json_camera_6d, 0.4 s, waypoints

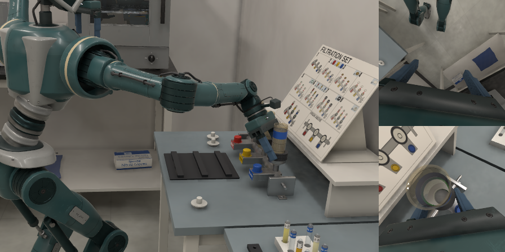R 262 81 1381, 46 89 -6, -57 25 -79, 58. L -388 -358 1771, -5 94 33, -72 -27 64, 110. Base. Camera 1391, 5 -94 -33
{"right": {"position": [0.262, 0.081, 1.381], "rotation": [0.682, -0.395, -0.616, -0.568, 0.246, -0.786], "gripper": 0.058}, "left": {"position": [-0.388, -0.358, 1.771], "rotation": [-0.691, 0.207, -0.693, -0.721, -0.266, 0.640], "gripper": 0.110}, "base": [0.000, 0.000, 0.000]}

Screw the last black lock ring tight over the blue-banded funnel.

{"right": {"position": [0.262, 0.080, 1.381], "rotation": [0.684, -0.395, -0.613, -0.563, 0.248, -0.788], "gripper": 0.070}, "left": {"position": [-0.388, -0.358, 1.771], "rotation": [-0.691, 0.207, -0.693, -0.721, -0.265, 0.640], "gripper": 0.110}, "base": [0.000, 0.000, 0.000]}
